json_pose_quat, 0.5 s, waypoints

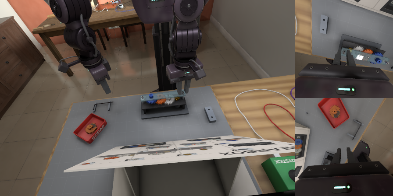R 440 -255 151, 0 0 -100, -83 -56 0, 18. L 442 41 112, 0 0 -100, 24 -97 0, 17. Base. Camera 831 -26 523, -66 -13 -74, -4 99 -14
{"right": {"position": [0.440, -0.255, 0.151], "rotation": [0.000, 0.884, -0.467, -0.002], "gripper": 0.018}, "left": {"position": [0.442, 0.041, 0.112], "rotation": [0.002, -0.992, -0.123, 0.001], "gripper": 0.017}, "base": [0.000, 0.000, 0.000]}

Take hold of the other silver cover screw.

{"right": {"gripper": 0.014}, "left": {"position": [0.440, 0.043, 0.120], "rotation": [0.002, -0.992, -0.123, 0.000], "gripper": 0.030}}
